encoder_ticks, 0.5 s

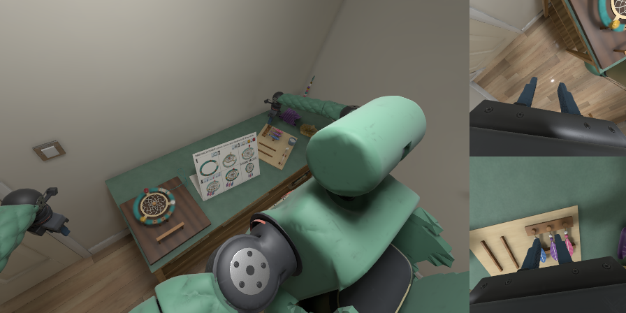R joints 58 66 -80 70 84 -68 -20, 761 -727 116, 0 0 -100, 40 -92 0, 28. L joints 100 87 -117 113 83 -73 -21, 585 593 287, 0 0 -100, -75 -66 0, 42. Torso joints 920. Base. Camera 62 371 1130, 42 -49 -76, -61 -78 16
2711,2796,1141,2841,3009,1277,1821,28,3183,3037,714,3338,2996,1214,1806,42,920,0,0,2048

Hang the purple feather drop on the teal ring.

2685,2775,1144,2803,3007,1305,1807,28,3183,3037,714,3339,2995,1214,1806,42,920,0,0,2048
